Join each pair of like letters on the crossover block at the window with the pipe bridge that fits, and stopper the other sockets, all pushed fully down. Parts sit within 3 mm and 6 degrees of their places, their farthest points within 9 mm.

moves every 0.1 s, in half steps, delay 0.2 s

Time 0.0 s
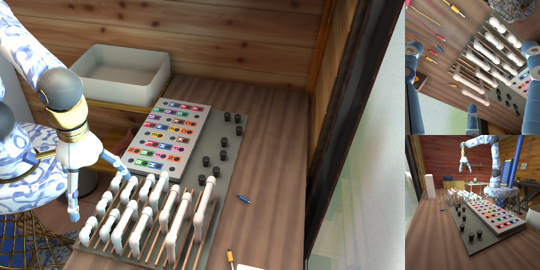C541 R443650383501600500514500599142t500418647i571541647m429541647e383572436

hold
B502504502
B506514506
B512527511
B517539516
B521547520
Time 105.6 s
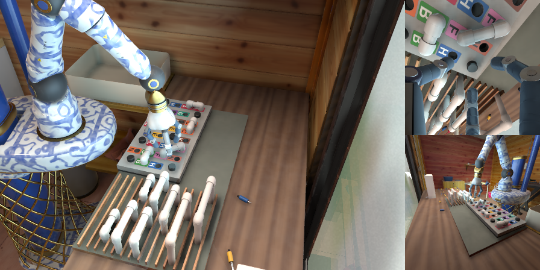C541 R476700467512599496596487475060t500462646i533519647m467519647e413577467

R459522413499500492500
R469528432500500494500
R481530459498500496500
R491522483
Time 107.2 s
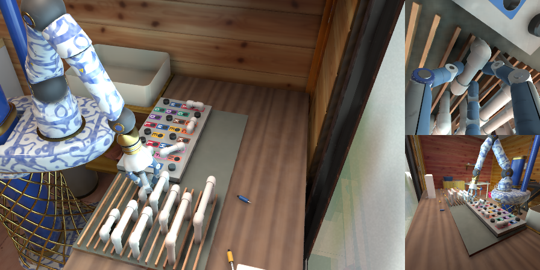C541 R463715440520598494594479475029t500477647i519512647m482512647e414582455

Rt500529482i476483478m524482478
Rt500531481i476482478m524481478
hold
Rt500530482
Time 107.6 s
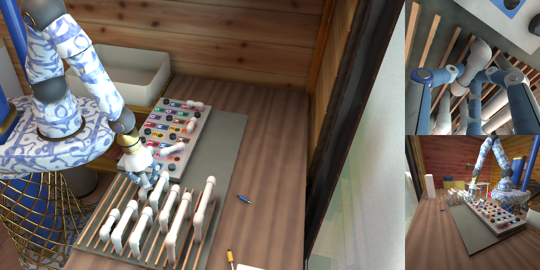C541 R463715440521598494594479474011t500480645i506509641m495509640e414582455

hold
hold
R500478500
R502454506
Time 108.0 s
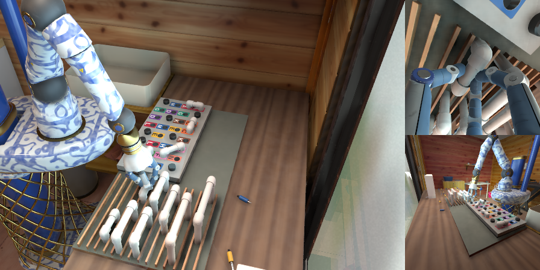C541 R463715440521598494594479474011t500480645i506509641m495509641e414582455

R510436525500508500500m523480477
R522430550500516500500
R534442574500520500500e485476563
R539458589500522500500
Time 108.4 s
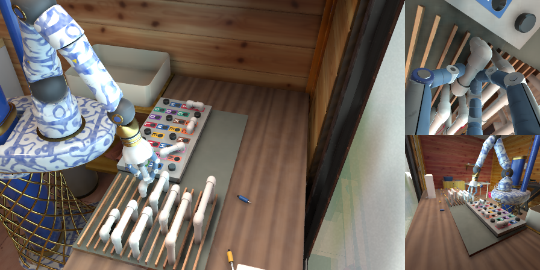C541 R464707442521598494594478472011t500480645i506509641m495509641e408578459

R537472595502524500500
R530480602502524500500
R518488605502522500500
R508492606500522500500
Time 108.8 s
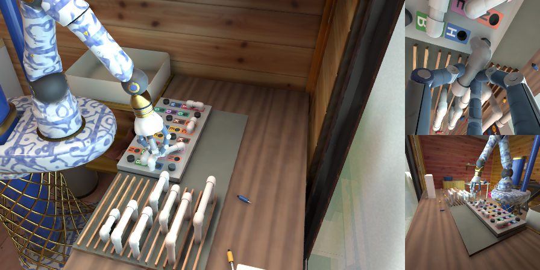C541 R472697461519598490588478457011t500480645i506509641m495509641e407574473

R498496606502524500500
R490498607502524500500
R478500604502524500500
R474502602502526500500
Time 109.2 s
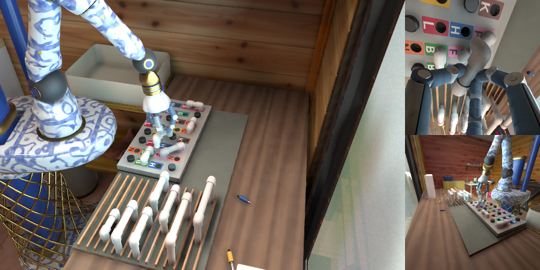C541 R474694484517598487579478443011t500480645i506509641m495509641e409573482

R480502602502526500500
R492506603502526500500
R500514604502526502500e558522528
R506522604500526502500e569530533
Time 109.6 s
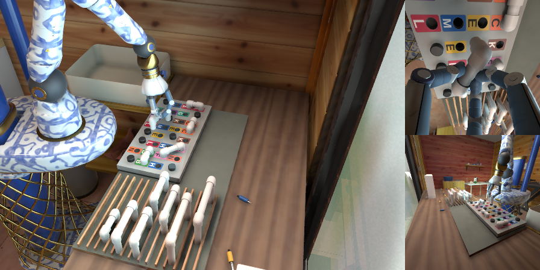C541 R469695507515598485567479429011t500480645i506509641m495509641e412574490

R507530596500524500500e567536541
R506538582502520498500
R504538552502512500500
R502530524502506500500
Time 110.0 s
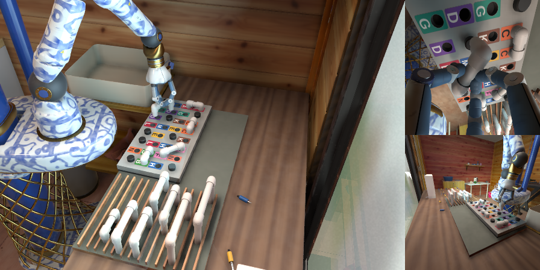C541 R470699529511598482552479417011t500480645i506509641m495509641e425580498

R501516508
R500504502
hold
hold
